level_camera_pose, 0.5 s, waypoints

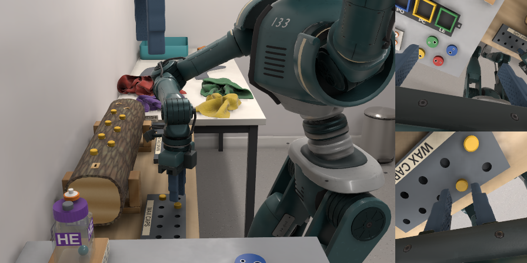R -50 516 994, -1 100 0, 38 1 93, 28. L -66 89 627, 0 100 0, -24 0 97, 110. Base. Camera 571, 0 34 94, 100 0 0
R487629499499600500538501593028 L483522407500600500476500597110 B500500500

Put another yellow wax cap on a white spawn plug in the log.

R487635499499600500538501592011 L484522407500600500476500597110
